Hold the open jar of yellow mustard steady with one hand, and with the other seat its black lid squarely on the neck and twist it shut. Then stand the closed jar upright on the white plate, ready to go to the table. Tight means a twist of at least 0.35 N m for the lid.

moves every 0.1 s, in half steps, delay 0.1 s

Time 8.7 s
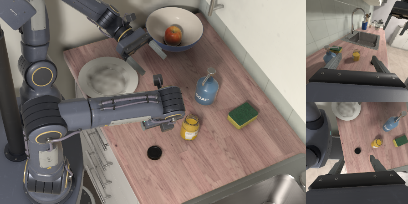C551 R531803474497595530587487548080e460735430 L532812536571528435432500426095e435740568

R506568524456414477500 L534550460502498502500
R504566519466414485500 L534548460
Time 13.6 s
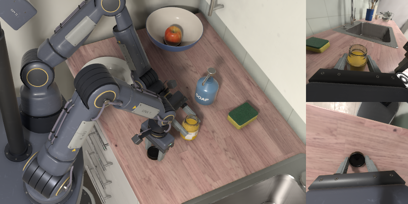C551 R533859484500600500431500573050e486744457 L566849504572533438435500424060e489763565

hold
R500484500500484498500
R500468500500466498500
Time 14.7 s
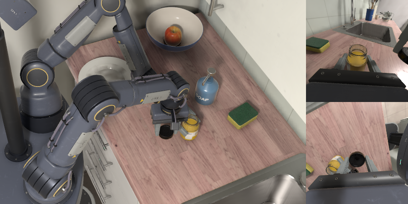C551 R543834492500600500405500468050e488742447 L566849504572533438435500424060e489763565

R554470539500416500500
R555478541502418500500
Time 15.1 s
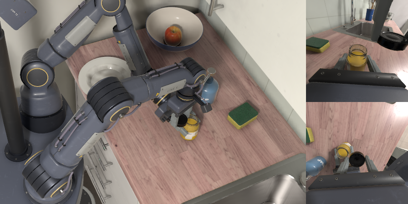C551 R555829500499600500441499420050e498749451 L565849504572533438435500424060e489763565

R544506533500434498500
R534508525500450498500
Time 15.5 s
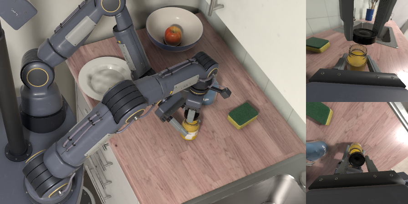C551 R563830506500600499475499403050e505755455 L566849504572532438435500424060e489763565

hold
hold
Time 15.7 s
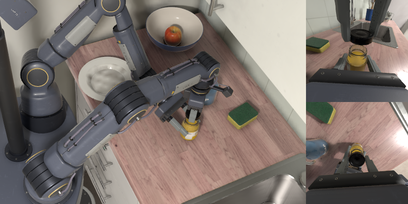C551 R563830506500600499477499403050e506755455 L566849504572532438435500424060e489763565

R498498500
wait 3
R500512500
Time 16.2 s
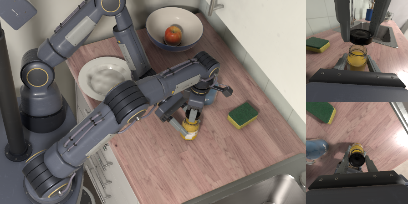C551 R563830506500600499477499403050e506755455 L566849504572532438435500424060e489763565

R500524500
R500528500
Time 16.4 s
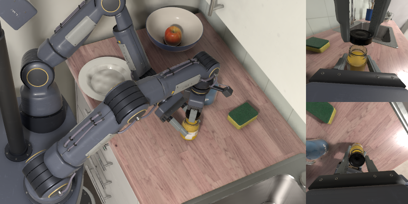C551 R563832506500600499477499403050e506756456 L566849504572532438435500424060e489763565

R498522498
R498518498502506498500
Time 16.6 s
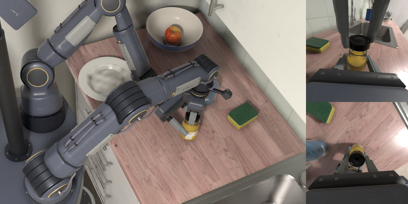C551 R563835506500600499477499403050e507757456 L566849504572532438435500424060e489763565

R498512498500516498500
R498506500500526500500
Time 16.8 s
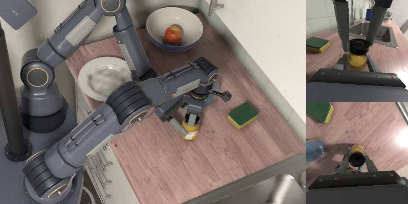C551 R563837506500600500475500403050e507757456 L566849504572533438435500424060e489763565

R498506502500532500500
R498506500500536500500
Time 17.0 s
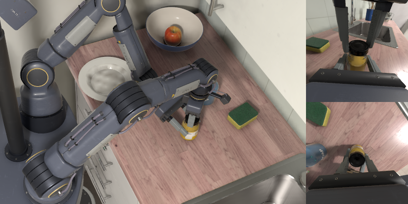C551 R563838506500600500464500407050e507757457 L566849504572532438435500424060e489763565

R498506498500532500500
R498506498500522500500
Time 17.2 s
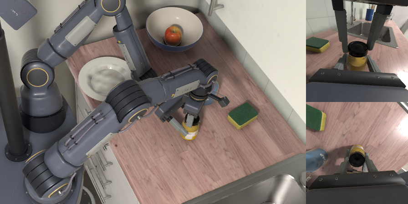C551 R563839506500600500452500413050e506757458 L566849504572533438435500424060e489763565

R498504500500512500500
R498504500500506500500
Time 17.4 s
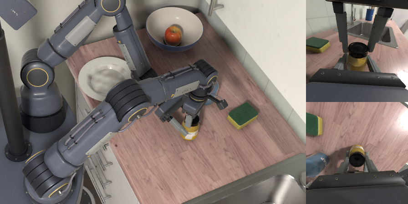C551 R563839506500600500446500416050e506757458 L566849504572532438435500424060e489763565

hold
L496500497
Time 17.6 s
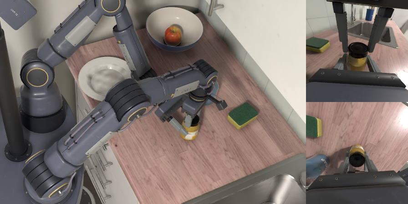C551 R563839506500600500444500417050e506757458 L566849504572532438435500424060e490763565

hold
R498504500500504500500
R498504500500520500500e496502511
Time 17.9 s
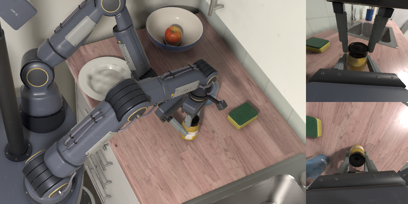C551 R563839506500600500444500417050e506757458 L566849504572532438435500424060e490763565

R498504500500540500500
R498504500500568500500
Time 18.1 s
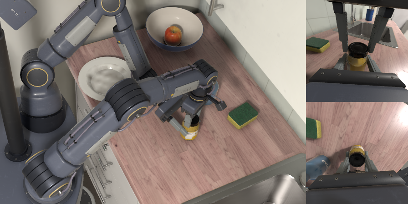C551 R563839506500600500436500423050e505756460 L566849504572532438435500424060e489764565

R498504500500590500500
R498504500500604500500
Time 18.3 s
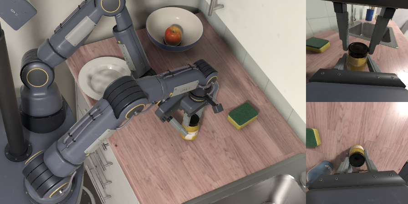C551 R563839506500600500422500437050e504756460 L566849504572532439435500424060e489764565

R500504500500606500500
R500504500500608500500
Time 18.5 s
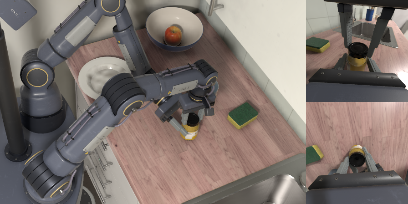C551 R563839506500600500402500479050e502756463 L566849504572532439435500424060e489764565

R500504500500610500500e483502533
R500504500500606500500
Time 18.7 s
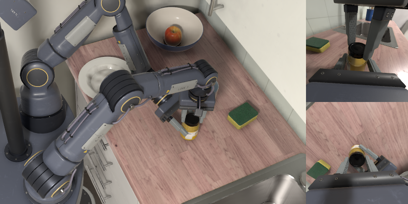C551 R563839506500600500402500519050e500756466 L566849504572532439435500424060e489764565

R500504500500608500500
R500504500500608500500
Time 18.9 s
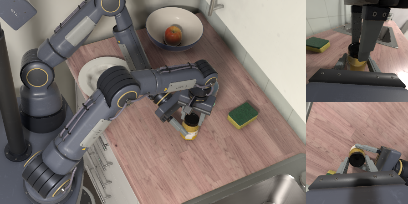C551 R563839506500600500417500556050e499756469 L566849504572532439435500424060e489764565

R500504500500608500500
R500504500500610500500
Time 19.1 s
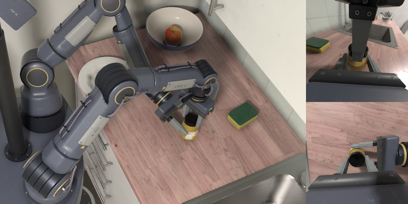C551 R563839506499600500445500583050e497756472 L566849504572532439435500424060e489764565

R500504498500606498500
R500502498500608498500e485510536
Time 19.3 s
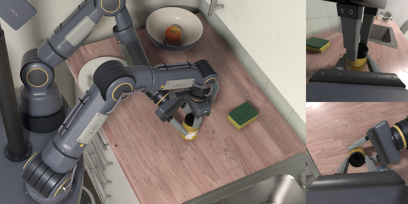C551 R563839506499600500481500598050e496756475 L566849504572532439435500424060e489764565

R500502498500606500500
R500502498498608500500
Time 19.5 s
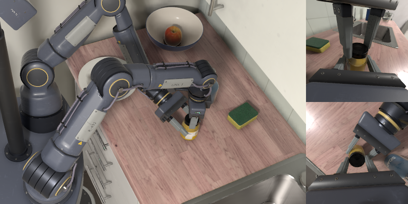C551 R563840506500600500520500598050e494757478 L566849504572532439435500424060e490764565

R500502498498608500500
R500502498500606500500
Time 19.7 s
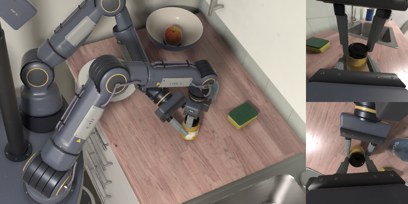C551 R563840507500600500556500583050e492758481 L566849504572532438435500424060e490764565

R500502498500610500500 L496500497502500500500
R500502498498608500500
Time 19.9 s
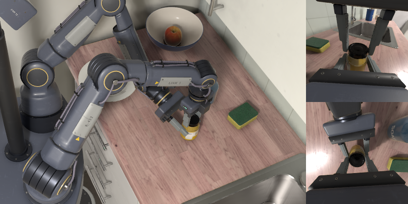C551 R563840506500600501584500555050e491760484 L566849504572532439435500424060e489763565

R500502498498610500500e489522537
R498502498498606500500
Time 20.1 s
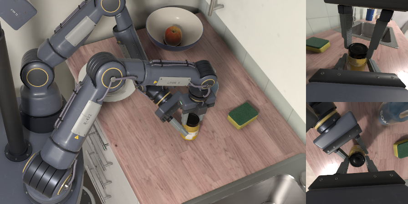C551 R563840507500600500598500518050e490761487 L566849504572532439435500424060e490763565

R498502498498602500500
R498502498500584500500
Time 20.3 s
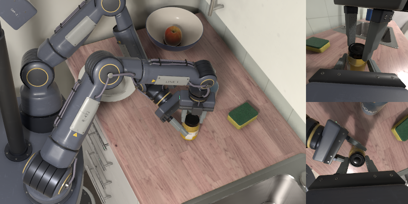C551 R563840506500600500599500488050e489762489 L566849504572532439435500424060e490763565

R498502498500566500500
R498502498500540500500
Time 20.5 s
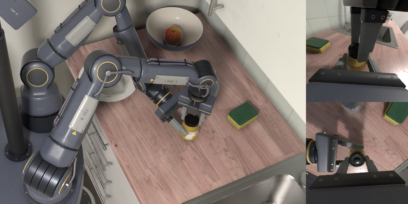C551 R563840506500600500588500453050e488764491 L566849504572532439435500424060e490763565

R498502498500522500500
hold
